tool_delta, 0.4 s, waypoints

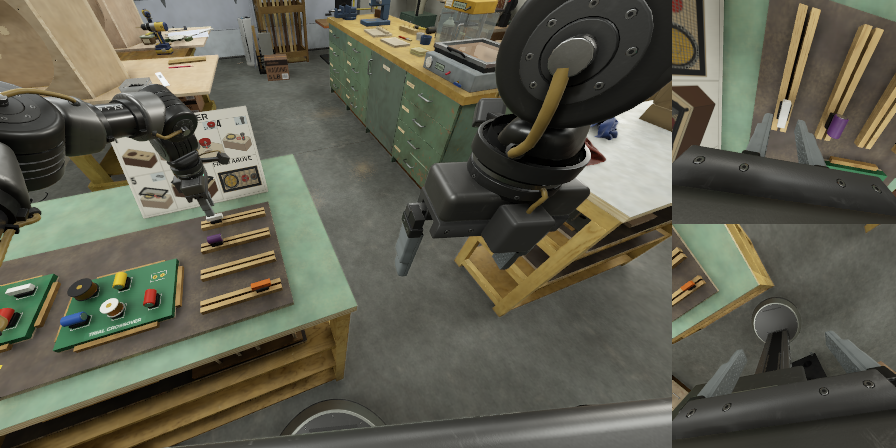R 136 241 160, 0 100 0, 100 0 8, 110. L -361 497 508, 0 100 0, 34 0 -94, 32. Base. Camera 585, 0 75 67, 100 0 0

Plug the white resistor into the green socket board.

R500500500 L499499534500500500500 B500500500
